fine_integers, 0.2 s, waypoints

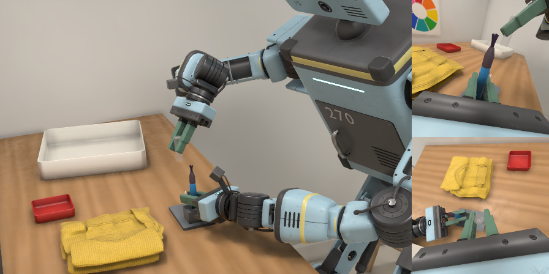R 509 -216 163, 61 7 -79, 11 -99 -1, 18. L 532 -139 61, 19 -97 -13, -98 -20 0, 14. Base. Camera 1291 1120 739, -51 -79 -34, -82 56 -6
50916,-21621,16292,-29265,-1529,-10072,1829,53246,-13874,6089,14579,-11958,12784,1433,0,0,0

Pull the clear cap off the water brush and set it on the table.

50312,-23768,11714,-29379,-1129,-10104,0,53237,-13889,6086,14593,-11931,12786,47,-2,11,0
